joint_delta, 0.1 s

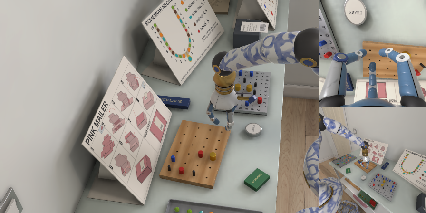R joints -13 33 -49 110 30 51 -93, 447 -188 902, 0 -2 -100, 74 67 -1, 35, tips 0 -25 146, 22 13 147, -22 12 147. Torso joints 497. Camera 641 924 2017, 1 -74 -67, -99 7 -10

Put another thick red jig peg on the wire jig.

R464529513448513525560501t500500500i500500500m500500500
